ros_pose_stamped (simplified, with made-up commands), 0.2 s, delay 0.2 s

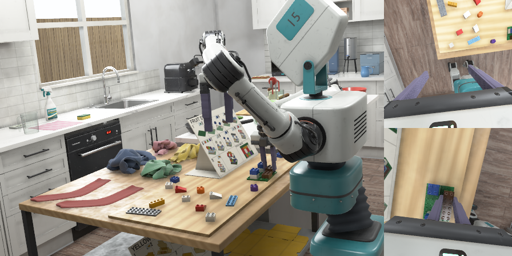R 403 -383 49, 1 -18 -98, -100 -6 0, 30. L 326 181 371, 0 0 -100, 0 -100 0, 128. Base. Camera -375 1425 657, 53 -82 -20, -85 -53 -8
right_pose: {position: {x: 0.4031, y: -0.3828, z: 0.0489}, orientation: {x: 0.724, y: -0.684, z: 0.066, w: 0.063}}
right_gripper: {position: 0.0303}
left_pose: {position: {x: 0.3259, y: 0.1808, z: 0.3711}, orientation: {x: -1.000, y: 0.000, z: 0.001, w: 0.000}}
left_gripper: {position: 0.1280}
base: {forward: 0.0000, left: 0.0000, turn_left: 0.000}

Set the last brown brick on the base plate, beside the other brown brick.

right_pose: {position: {x: 0.4025, y: -0.3832, z: 0.0412}, orientation: {x: 0.727, y: -0.681, z: 0.066, w: 0.062}}
right_gripper: {position: 0.0193}
left_pose: {position: {x: 0.3261, y: 0.1807, z: 0.3710}, orientation: {x: -1.000, y: 0.000, z: 0.001, w: 0.000}}
